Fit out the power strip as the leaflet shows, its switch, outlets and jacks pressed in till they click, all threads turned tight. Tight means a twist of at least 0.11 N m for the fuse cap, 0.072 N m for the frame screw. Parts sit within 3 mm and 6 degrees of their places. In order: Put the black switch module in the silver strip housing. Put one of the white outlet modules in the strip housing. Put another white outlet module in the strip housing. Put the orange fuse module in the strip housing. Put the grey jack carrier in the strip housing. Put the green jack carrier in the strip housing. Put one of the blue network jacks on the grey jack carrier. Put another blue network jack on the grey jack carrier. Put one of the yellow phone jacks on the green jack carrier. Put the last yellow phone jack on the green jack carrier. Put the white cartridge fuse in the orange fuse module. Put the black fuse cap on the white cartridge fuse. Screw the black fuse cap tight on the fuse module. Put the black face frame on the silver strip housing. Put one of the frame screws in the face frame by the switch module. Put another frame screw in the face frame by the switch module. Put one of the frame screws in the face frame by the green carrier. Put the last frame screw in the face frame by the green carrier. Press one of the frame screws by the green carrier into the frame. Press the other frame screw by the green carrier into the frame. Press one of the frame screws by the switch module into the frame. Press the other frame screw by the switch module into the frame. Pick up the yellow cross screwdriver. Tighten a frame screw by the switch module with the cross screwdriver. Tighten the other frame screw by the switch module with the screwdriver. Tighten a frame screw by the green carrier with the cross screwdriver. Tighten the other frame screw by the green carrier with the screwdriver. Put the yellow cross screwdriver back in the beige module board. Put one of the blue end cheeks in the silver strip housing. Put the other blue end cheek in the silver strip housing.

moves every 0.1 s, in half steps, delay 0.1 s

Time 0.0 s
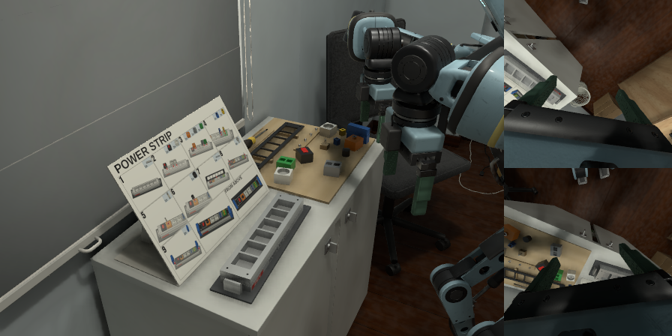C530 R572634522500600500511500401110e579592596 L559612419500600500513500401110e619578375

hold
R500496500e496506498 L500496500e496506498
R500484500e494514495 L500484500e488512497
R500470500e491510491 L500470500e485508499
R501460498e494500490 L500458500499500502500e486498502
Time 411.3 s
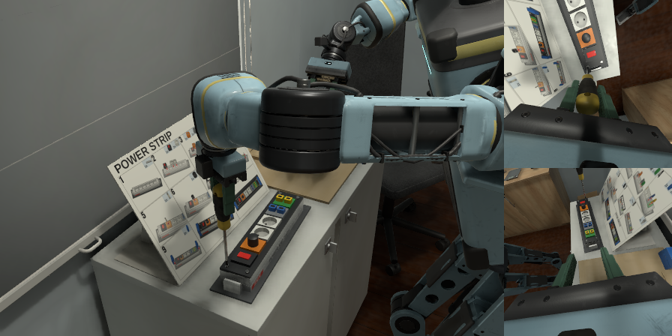C530 R541627547463562431412500547046e631574609 L483638447501600500546500411033e512562379

hold
L500504500500506500500
L501504498
hold
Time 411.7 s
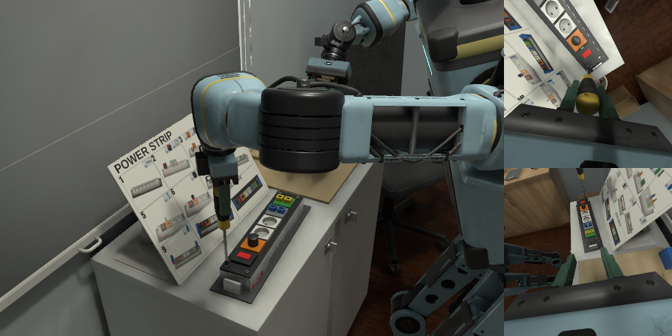C530 R541627547463562431412500547046e631574609 L483638447501600500521500402033e512562379

hold
L500504500498546499500
L500504500498584499500
L501504498500564500500
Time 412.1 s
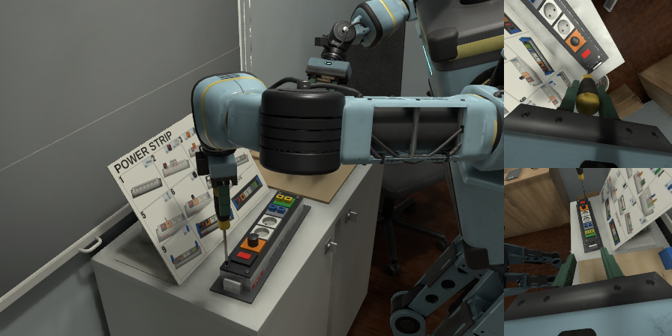C530 R541627547463562431412500547046e631574609 L483638447501600500509500400033e512562379

L501504498
L500504500500508500500
hold
hold
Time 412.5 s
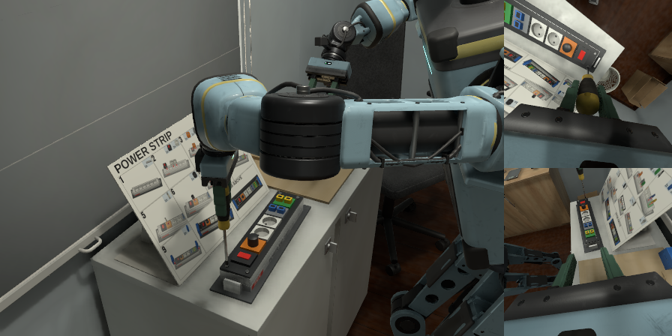C530 R541627547463562431412500547046e631574609 L483638447501600500482500402033e512563379

L500502500500498500500
L500498500500494500500
L500492500
L500482500
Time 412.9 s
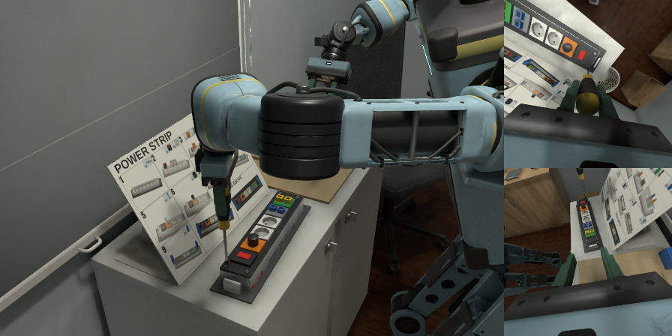C530 R541627547463562431412500547046e631574609 L483638447501600500484500401033e512563379

L502466501e504476502
L503460499498492499500
L500472500500460500500
L499490502500426500500
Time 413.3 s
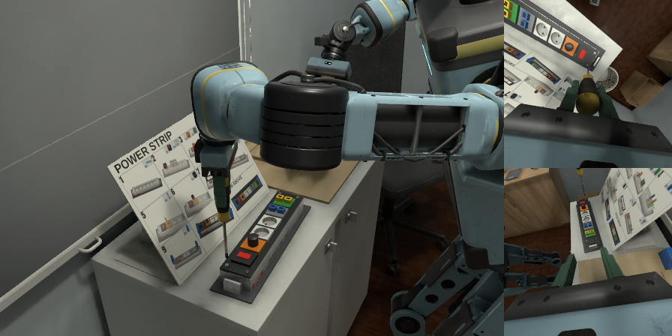C530 R541627547463562431412500547046e631574609 L483632447501600500487500401033e513559379

L500500500500410500500
R497500496 L503500504501412498500e501490503
R487500480 L515500523506440492500
R475500459 L526498546513468486500
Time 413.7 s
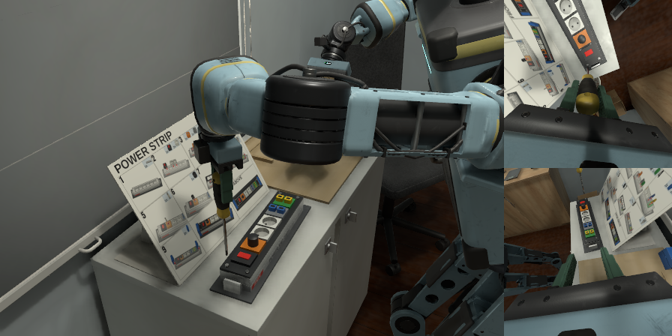C530 R540627547463562431412500547046e631574609 L483631447501600500547500412033e513558379

R463500435 L535498561519478485500
R450500420e426590493 L538498568522476482500
R444498413e409588485 L542498569523476480500
R445498411 L540498568521476479500
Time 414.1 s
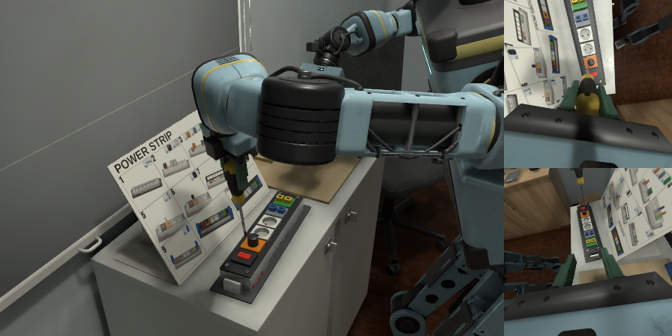C530 R533627534463562431412500547046e620590609 L490630460512598514566503425033e512560382

R448500410 L542500569521476479500
R448498415 L541494571523476480500e496516513
R453500424 L539496570523478480500
R461500434 L537496567522478482500
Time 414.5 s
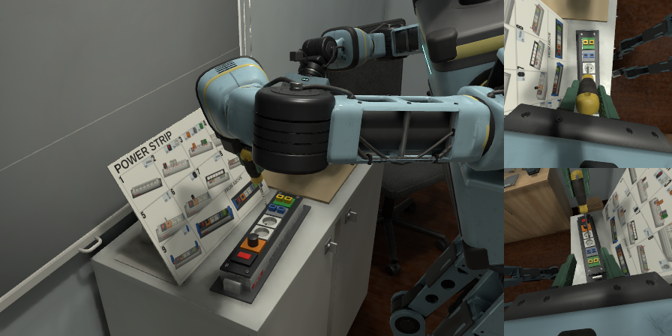C530 R521627514463562431412500547046e598606602 L499630475522592533579504439033e510564385

R474500454 L530498552516482486500
R484498472 L522496537512488490500
R492500485 L513496524508492493500
R495502491 L507500512504496495500
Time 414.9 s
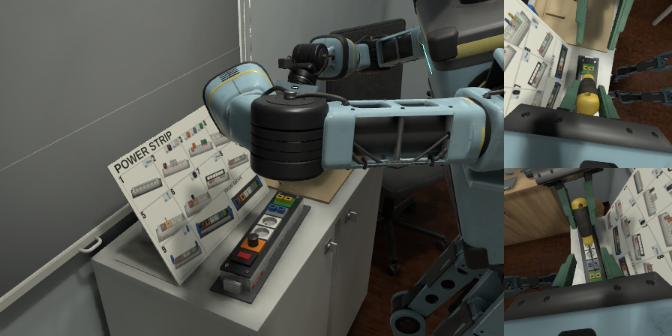C530 R514627504463562431412500547046e587611595 L505629487526584548587501450033e510568388

R495500496 L504500506504498497500
R497500496 L503500504503498499500
hold
hold
